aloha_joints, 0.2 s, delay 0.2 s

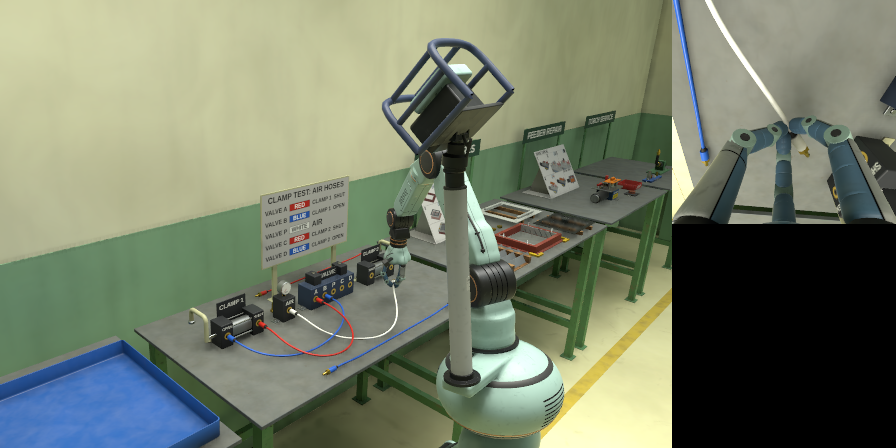R joints 23 26 109 4 35 -8, 417 -192 81, 2 -3 -100, 95 -31 3, 2, tips 0 -3 146, 12 8 146, -8 4 144. Torso joints 254. Base. Camera -696 1291 932, 65 -68 -32, -72 -70 3
[0.405, 0.454, 1.900, 0.077, 0.617, -0.144, 0.01, 0.000, -0.003, 0.146, 0.012, 0.008, 0.146, -0.008, 0.004, 0.144, 0.254, 0.000, 0.000, 0.000]

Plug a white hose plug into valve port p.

[0.263, 0.450, 1.896, 0.053, 0.606, -0.284, 0.00, 0.000, 0.007, 0.140, 0.000, 0.000, 0.139, 0.000, 0.000, 0.139, 0.254, 0.000, 0.000, 0.000]
